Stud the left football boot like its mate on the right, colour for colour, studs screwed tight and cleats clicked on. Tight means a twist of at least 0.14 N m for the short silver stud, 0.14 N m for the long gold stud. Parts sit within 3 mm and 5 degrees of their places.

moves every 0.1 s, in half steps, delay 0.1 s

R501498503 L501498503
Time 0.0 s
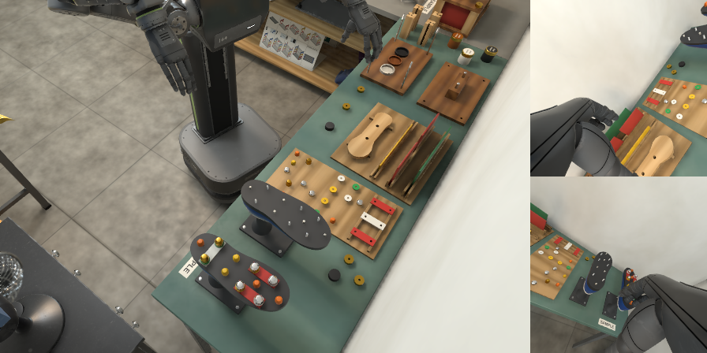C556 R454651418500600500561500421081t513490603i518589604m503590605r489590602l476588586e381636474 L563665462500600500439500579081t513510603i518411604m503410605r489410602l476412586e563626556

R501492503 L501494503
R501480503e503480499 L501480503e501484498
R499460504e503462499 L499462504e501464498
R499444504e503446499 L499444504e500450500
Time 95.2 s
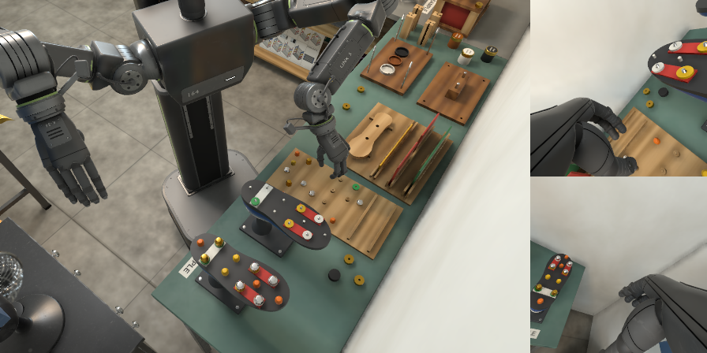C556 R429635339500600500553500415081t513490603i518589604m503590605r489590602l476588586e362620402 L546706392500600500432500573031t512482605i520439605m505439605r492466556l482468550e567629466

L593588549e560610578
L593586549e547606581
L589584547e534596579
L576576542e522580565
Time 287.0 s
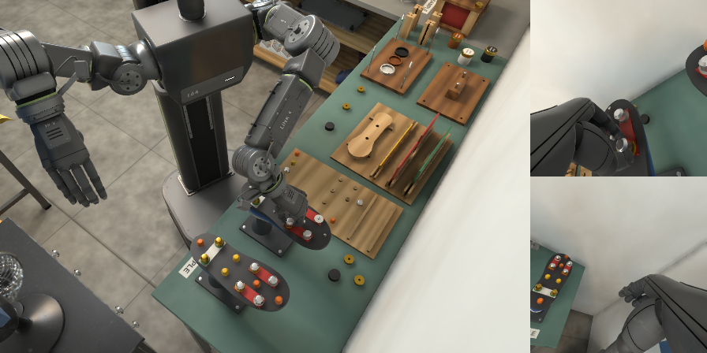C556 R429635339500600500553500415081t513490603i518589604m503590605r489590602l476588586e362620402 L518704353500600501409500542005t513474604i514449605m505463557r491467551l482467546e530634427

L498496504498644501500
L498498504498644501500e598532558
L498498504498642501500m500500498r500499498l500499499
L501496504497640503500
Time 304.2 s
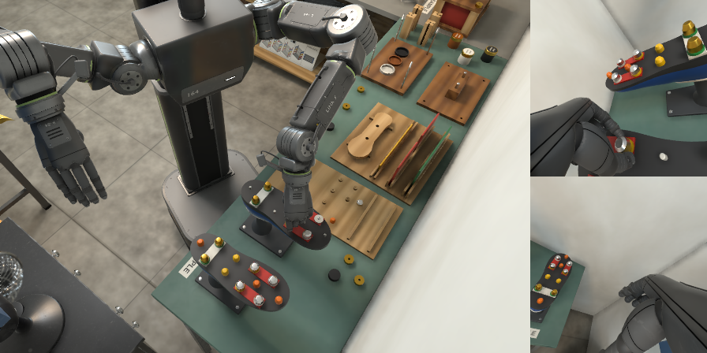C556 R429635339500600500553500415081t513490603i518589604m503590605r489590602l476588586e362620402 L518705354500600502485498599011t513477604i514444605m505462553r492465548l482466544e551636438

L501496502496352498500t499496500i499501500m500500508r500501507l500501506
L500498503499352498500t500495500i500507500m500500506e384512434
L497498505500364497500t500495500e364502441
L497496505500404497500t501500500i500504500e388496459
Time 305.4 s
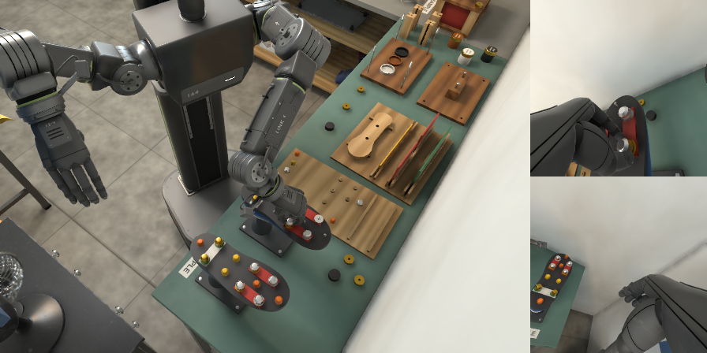C556 R429635339500600500553500415081t513490603i518589604m503590605r489590602l476588586e362620402 L518704353500600500401500517006t512475604i513448605m506463559r492466552l483467548e522635424

hold
hold
L498500504500546500500e550502515
L500498503500592500500i501507498m500500499r499499499l500499499e597504532
L500498503501626502500
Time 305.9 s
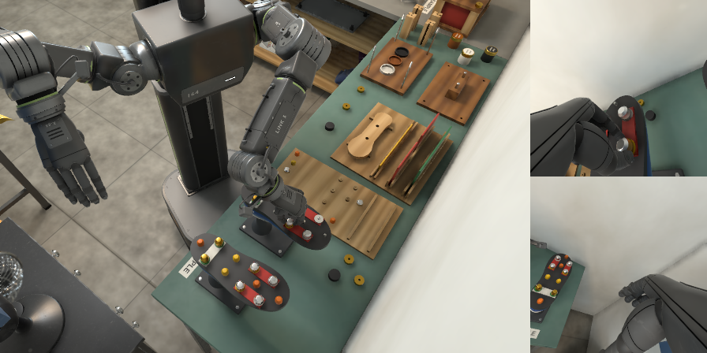C556 R429635339500600500553500415081t513490603i518589604m503590605r489590602l476588586e362620402 L518705353500600500402500522006t513474604i513448605m506463556r492467550l482467546e524635425

L500498503498640501500t500494498i501509497l500499499
L498498504498644501500t500492497i501510497m500500499r500499499l500499499
L498498504498646501500t500490497i502511497m500499498l500499498
L498498504498644501500t500489497i502513496r500499499
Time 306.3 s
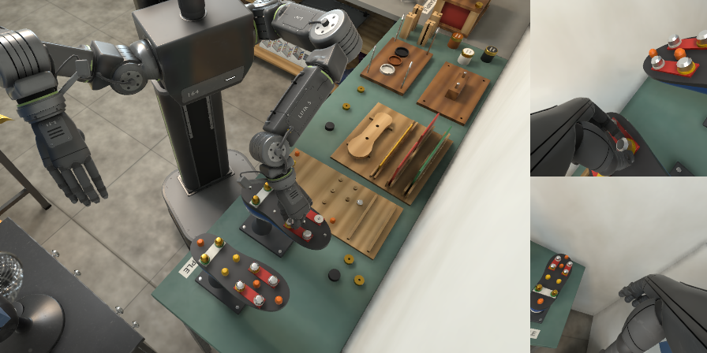C556 R429635339500600500553500415081t513490603i518589604m503590605r489590602l476588586e362620402 L518705353500600501444499583006t513474604i513448605m506463555r491466549l482465545e543635433

L498498504498642501500t501488496i503516494r500499499
L500496503497640503500r500499499
L501496502497638503500i503515495
L501496502498640504500
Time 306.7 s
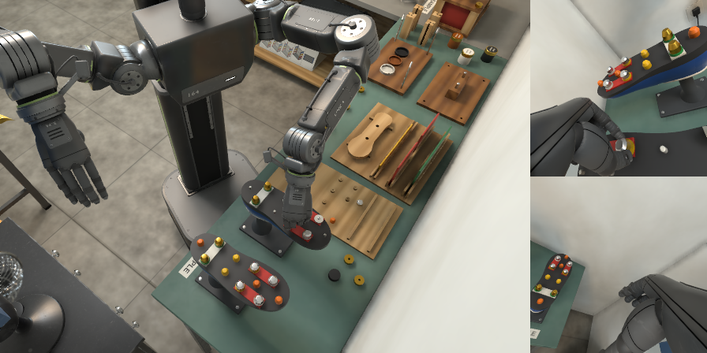C556 R429635339500600500553500415081t513490603i518589604m503590605r489590602l476588586e362620402 L518705353502600502522498598005t511473604i513448605m506462553r492464548l482465543e557644440

L500498503498640504500e470588457
L498498504497608505500
Lt501489497i501512496
L498496504497490503500t500495499i500505499e507490508
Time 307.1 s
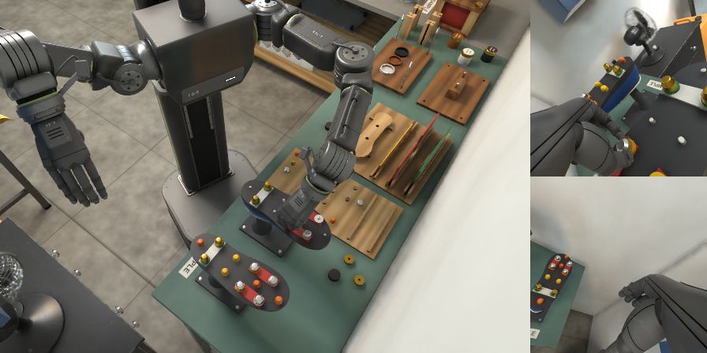C556 R429635339500600500553500415081t513490603i518589604m503590605r489590602l476588586e362620402 L518705353501600501583498556006t512474604i514449605m506462553r492464547l482465543e556659436

L500496503499426498500t500499500i500499500
L501498504499386498500t500500499i500498500
L501498504498372501500t501501500i500498500e502390530
L498498504497370503500t501502500i500498500
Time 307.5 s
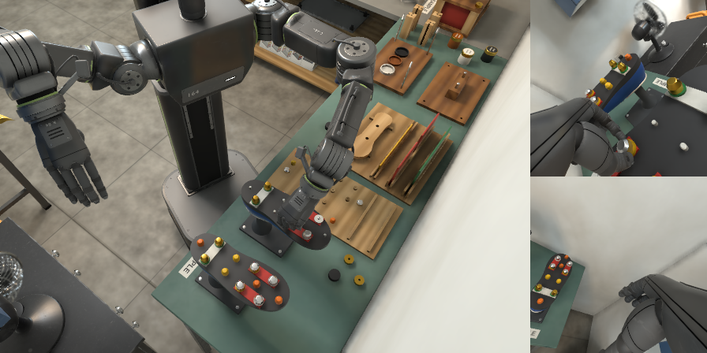C556 R429635339500600500553500415081t513490603i518589604m503590605r489590602l476588586e362620402 L518705353502600501566498575008t511476604i514447605m506462553r492464547l482465543e558654439

L500498503497370503500t501502500i500497500
L501498504497368503500e441432477
L503496503497362500500i500498500m500501503r500500501l500501502e444478463
L504496502496356498500t500501500i499498500m500500505r500503503
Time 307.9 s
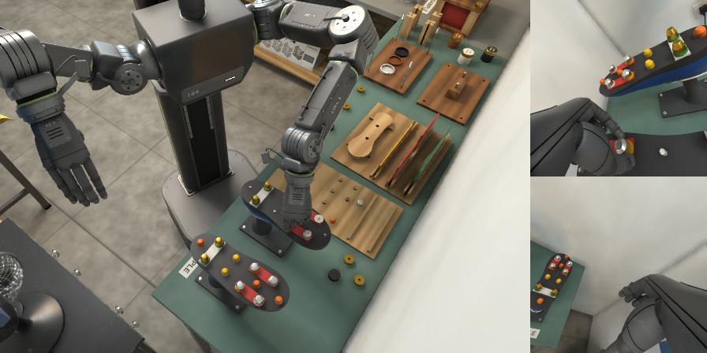C556 R429635339500600500553500415081t513490603i518589604m503590605r489590602l476588586e362620402 L518705353500600502498498600012t512478604i514444605m506462553r492464547l482465543e551636439

L501496502496354498500i499499500m500500505r500502505l501502505e411498440
L500496500497354497500t500496500i499505500m499501507r500501507l501502506
L498498504500354497500e374508434
L497498505500374497500t500496500i500506500l500500502e369500447
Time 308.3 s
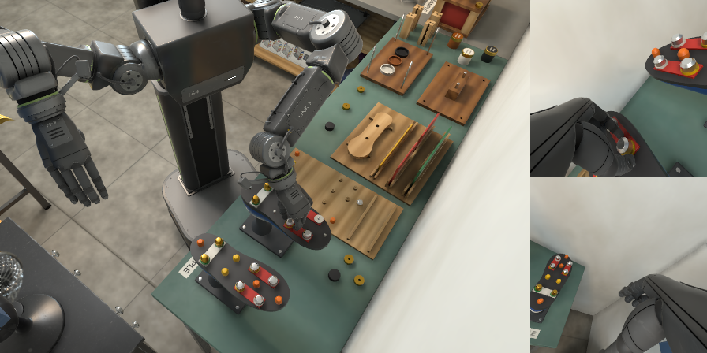C556 R429635339500600500553500415081t513490603i518589604m503590605r489590602l476588586e362620402 L518705353499600500426499567012t512478604i513443606m505463559r492466553l482467548e539635431

L497496505500418497500t501500500i501504500m500500501
L497496505499480498500t501496499i501505498m500500499
L498498504500550500500t502490497i502510496m500500497r500500498l500500498e550504515
L500498506501602502500t502486496i502515494l501500498
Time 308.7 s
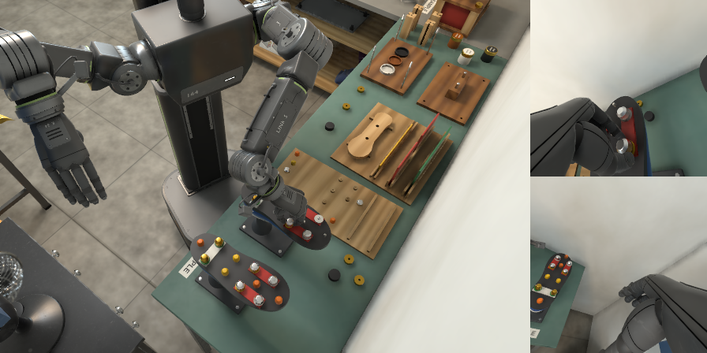C556 R429635339500600500553500415081t513490603i518589604m503590605r489590602l476588586e362620402 L518705353500600500402500521007t512476604i513448606m505464562r492466556l482467550e524635424

L498496504501630502500t501487496m500500497r500500497e622510553
L497496503498640501500m500500497l501499498
L497496503498644501500t499487496r500500498
L497496505498644501500m500500497r500500498l500500498e597534557
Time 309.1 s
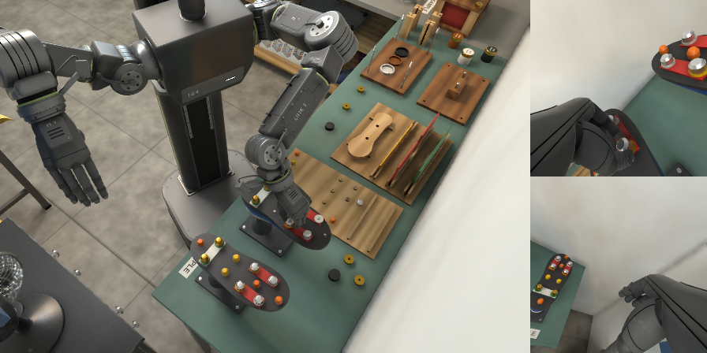C556 R429635339500600500553500415081t513490603i518589604m503590605r489590602l476588586e362620402 L518705353500600501434499575005t514474604i513449605m505463559r492466553l483467548e541635432

L497496505498644501500t500488496r500500498l500500498
L498496504497640503500
L500496503497638503500m500500498r500500498l500500498
L501496502497638503500
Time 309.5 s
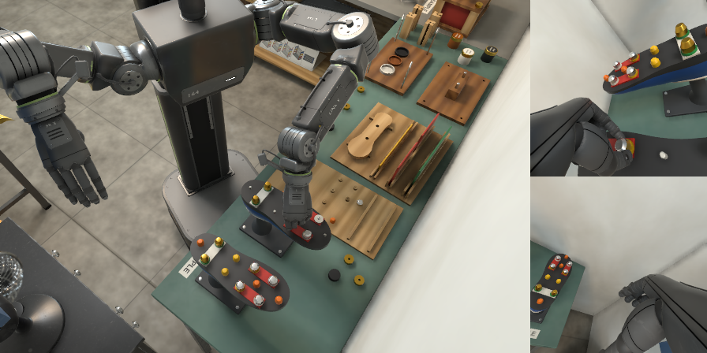C556 R429635339500600500553500415081t513490603i518589604m503590605r489590602l476588586e362620402 L518705353501600502510498599005t511473604i513448605m505463556r492466550l482467545e556642440

L501496502498642504500
L500496503497632505500m500499498r500499498l500499499e465578454
L498496504497592505500
L498496504495536504500t500492498i501509497r500500499
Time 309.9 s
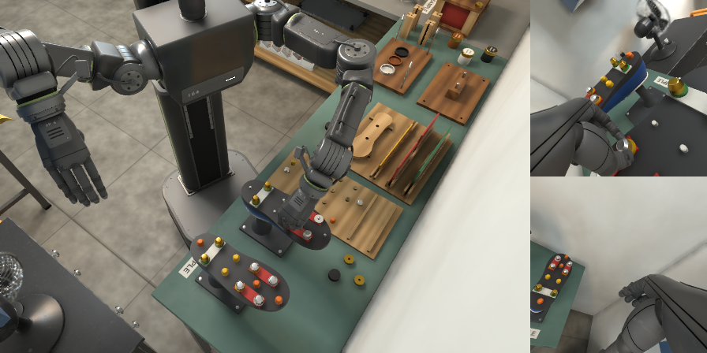C556 R429635339500600500553500415081t513490603i518589604m503590605r489590602l476588586e362620402 L518705353502600502577498564005t513474604i513449605m505463554r492466549l482466544e557659437

L500496503497464500500t500498500i500502500m500501501r500501501l500501500e517478520
L501496504499408498500t500499500i500499500
L501496504500378500500t500500499i500498500l500501501e519404537
L500498506498370501500t501501500i500498500
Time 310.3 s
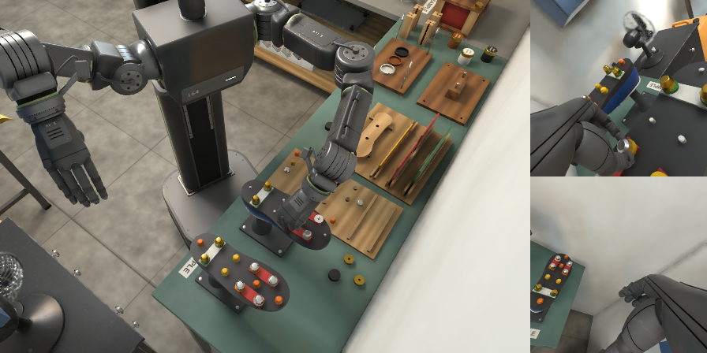C556 R429635339500600500553500415081t513490603i518589604m503590605r489590602l476588586e362620402 L518705353501600501574499567007t512476604i513448605m505463554r492466548l482467543e557657438

L498498504497370503500t501502500i500498500
L501498504497368503500i500498500
L501498504497364503500i500498500e441450472
L503496503497360500500t500501500i500498500m500500503r500500503l501500501
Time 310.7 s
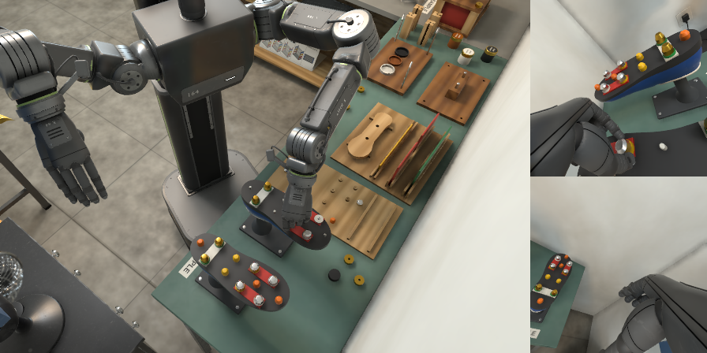C556 R429635339500600500553500415081t513490603i518589604m503590605r489590602l476588586e362620402 L518705353501600501510498600010t513477604i513445605m505463554r492466549l482467544e553638440

L503496500496356498500m500500504
L503496500497354497500t500499500m500500508r500500506l500500506
L498498501497354497500t500496500l500500505
L497500505500356497500e364504435
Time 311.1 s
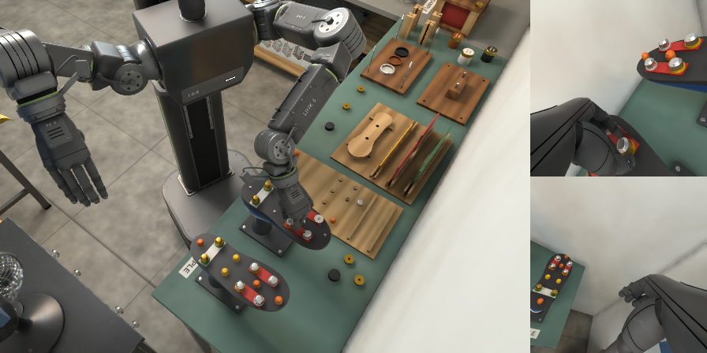C556 R429635339500600500553500415081t513490603i518589604m503590605r489590602l476588586e362620402 L518705353499600501435499576012t513478604i513443605m505464558r492467552l482467546e542635432

L497498505500390497500t500501500i500501500e377494453
L497494505500436497500t500496499i500506499m500500499
Lt501490497i501511497m500500498r500500498l500500498
Lt502486496i502514496m500500497l501500498
